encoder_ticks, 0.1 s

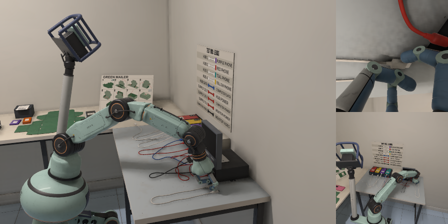R joints 39 41 57 18 60 -35, 561 -404 -3, 24 -4 -97, 95 -17 25, 35, tips 0 28 102, 20 12 132, -21 12 132. Torso joints 74. Base. Camera 133 -1500 710, 22 93 -30, 97 -24 -2
2495,2518,2698,2249,2726,1648,35,0,28,102,20,12,132,-21,12,132,74,0,0,2048

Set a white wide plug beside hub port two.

2495,2518,2699,2250,2727,1647,33,0,29,102,17,10,133,-18,10,133,74,0,0,2048
